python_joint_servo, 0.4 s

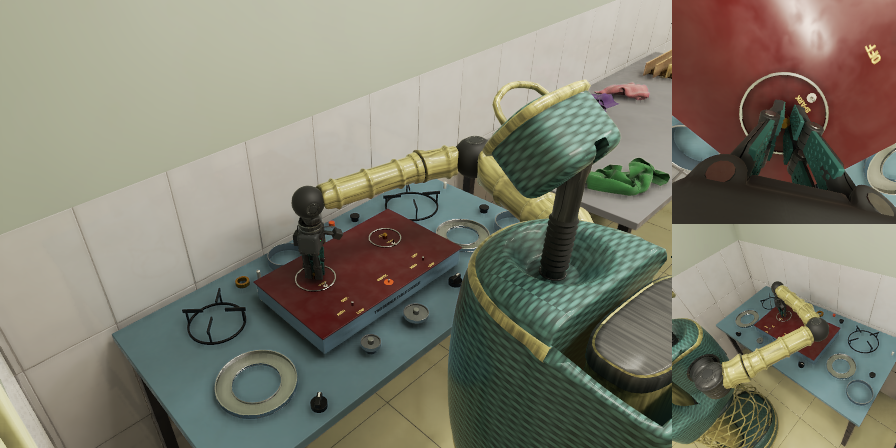R joints 92 24 85 99 -89 -86 -144, 721 54 103, 0 0 -100, -63 78 0, 11. Torso joints 609. Base. Camera -328 695 1080, 68 -47 -56, -60 -80 -6
arm.servo_j([1.600, 0.416, 1.491, 1.725, -1.556, -1.500, -2.511])
arm.gripper.move(0.011)
torso.move(0.609)
base.move(0.000, 0.000, 0.000)

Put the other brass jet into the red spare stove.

arm.servo_j([1.604, 0.414, 1.487, 1.725, -1.552, -1.497, -1.799])
arm.gripper.move(0.007)
torso.move(0.607)
